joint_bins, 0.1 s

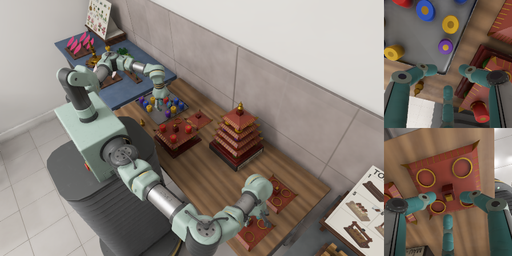R joints 90 88 -105 99 -119 90 30, 354 -560 87, 0 0 -100, -70 72 1, 46, tips 0 -31 146, 27 15 146, -26 15 146. L joints 85 47 -92 113 -128 104 -8, 453 224 117, 0 0 -100, 76 -65 0, 41, tips 0 29 146, 25 -15 146, -25 -14 147. Torso joints 358. Base. Camera -65 -787 1118, 39 56 -73, 78 -63 -6

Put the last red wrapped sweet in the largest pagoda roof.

128 128 128 128 128 128 128 83 128 128 128 128 128 128 128 128 128 128 130 125 114 131 124 107 74 128 128 128 128 128 128 128 128 128 128 128 128 128
